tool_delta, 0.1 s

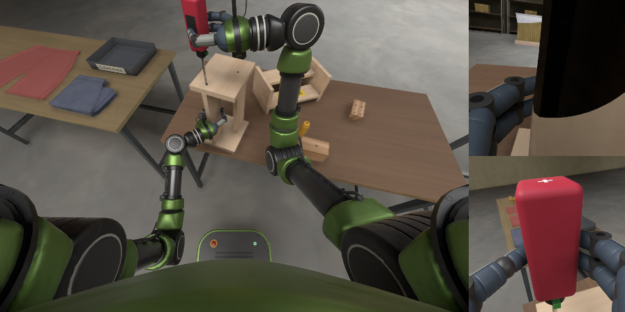R -88 204 472, -80 15 58, 58 -1 81, 35, tips 0 -23 142, 12 29 147, -12 29 148. L -71 532 535, 35 0 94, 94 -2 -35, 11, tips 0 19 144, 12 -9 145, -12 -10 145. Base. Head 0 60. Camera 701, 0 87 50, 100 0 0

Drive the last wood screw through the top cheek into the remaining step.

R488503505499497501485t500531486i500467487m500467487 L498500500500500500489t500468484i500525486m500528483 B500500500 E499500
